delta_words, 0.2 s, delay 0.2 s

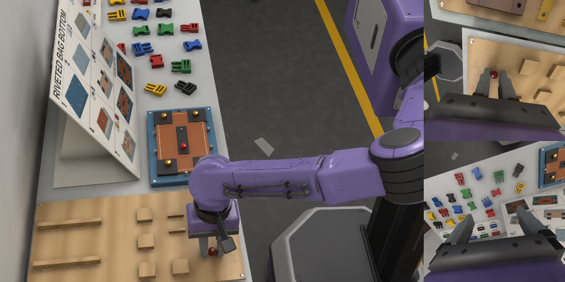R -141 744 1304, 0 100 0, 4 0 -100, 94. L 8 977 669, 0 100 0, -99 0 -11, 22. Base. Camera 1848, 1 71 70, 100 -1 0

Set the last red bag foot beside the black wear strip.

R right 0 L right 0 close 22 B500500500
